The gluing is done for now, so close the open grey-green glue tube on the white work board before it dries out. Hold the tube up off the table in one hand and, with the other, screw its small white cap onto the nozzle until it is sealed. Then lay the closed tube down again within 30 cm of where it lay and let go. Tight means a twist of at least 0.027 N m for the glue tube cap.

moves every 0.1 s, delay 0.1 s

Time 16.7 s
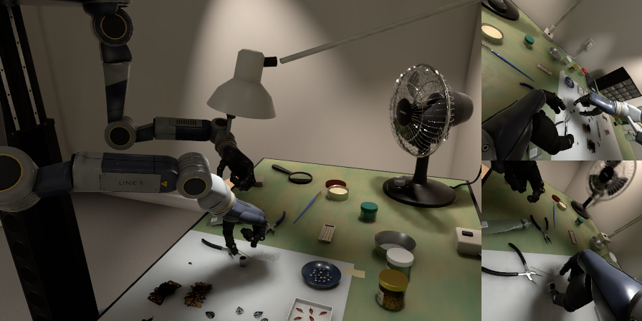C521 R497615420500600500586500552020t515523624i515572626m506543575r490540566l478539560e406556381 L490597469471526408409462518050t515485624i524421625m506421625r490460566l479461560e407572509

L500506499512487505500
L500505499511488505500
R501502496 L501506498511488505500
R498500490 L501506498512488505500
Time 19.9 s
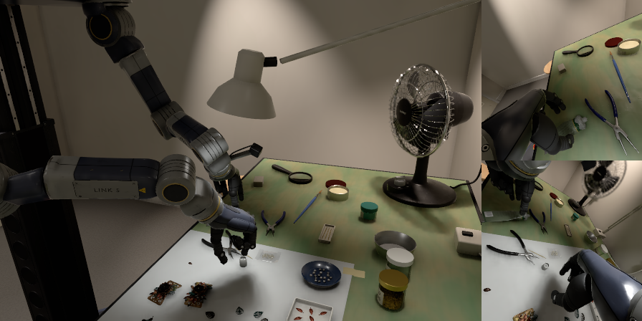C521 R491612407500600500586500552020t515523624i515572626m506543575r490540566l478539560e398557376 L493613469517599499496500400050t515485624i524421625m506421625r490460566l479461560e448565507

L513516498t500493500i499503500m500503500r500500499l500500499
L512519498501500501500t500498500i500503500r500500501l501500500
L508519499t500497500i500502500m500502500r500499500
L505518499t500502500m500501500r500500501
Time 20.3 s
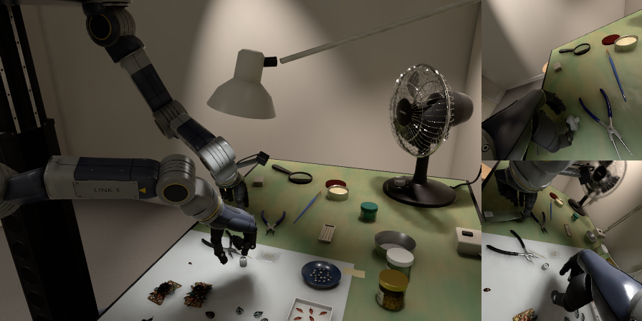C521 R491612407500600500586500552020t515523624i515572626m506543575r490540566l478539560e398557376 L497620469516599500496501400043t515481624i524423625m506423625r490460566l479461559e450564505

L502516499
L501510499
hold
hold
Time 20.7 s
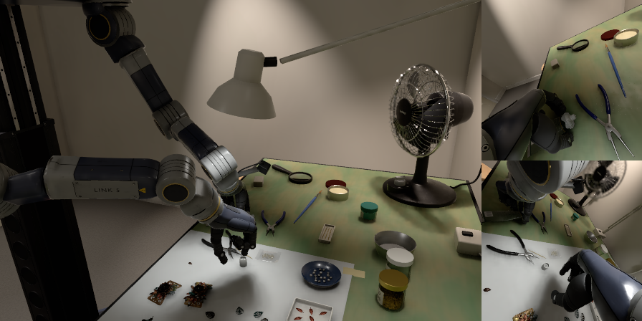C521 R491612407500600500586500552020t515523624i515572626m506543575r490540566l478539560e398557376 L497624469516599500496500400044t515483624i524423625m506424625r490460566l479461560e449564504

Lt500496500i500504500m500504500
Li500505500m500505500
Lt500496500m500505500
Lt500496500i500504500m500505500
Li500504500m500505500
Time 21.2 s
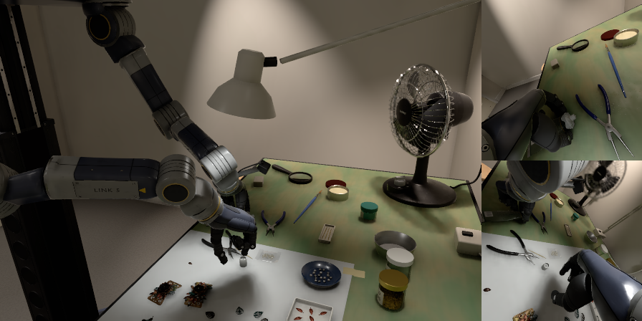C521 R491612407500600500586500552020t515523624i515572626m506543575r490540566l478539560e398557376 L497624469516599500496500400035t515479624i524429625m506429625r490460566l479461560e449564504

Lt500497500i500504500m500505500
Lt500496500i500504500m500505500
Lt500501500i500504500m501500500
Li500505500m500499500
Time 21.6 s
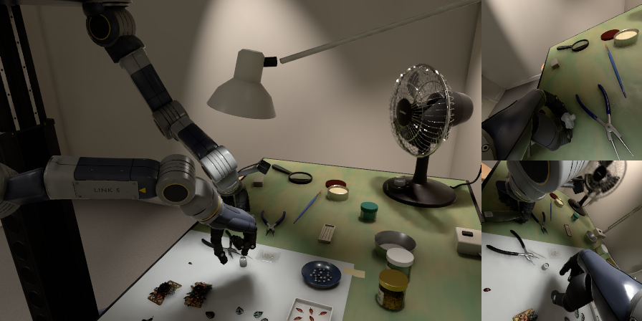C521 R491612407500600500586500552020t515523624i515572626m506543575r490540566l478539560e398557376 L497624469516599500496500400029t515477624i524433625m506433626r490460566l479461560e449564504

Lt500497500i500501500m500502499
Lt500490498i499501499m500505498r500500498l500500498
Lt501488498i499501499m500506498r500500497l500500497
Lt501490498i499503499
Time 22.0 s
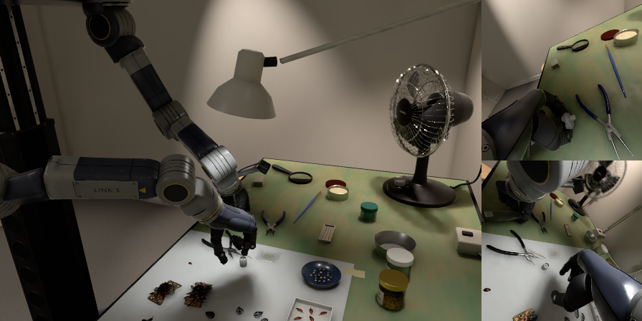C521 R491612407500600500586500552020t515523624i515572626m506543575r490540566l478539560e398557376 L497624469516599500496500400028t515476624i524433625m507433625r490460565l479461558e449564504

Li500504499r500500497l500500497
Lr500500497
Lr500500497l501499498
Lr500500497l501499498
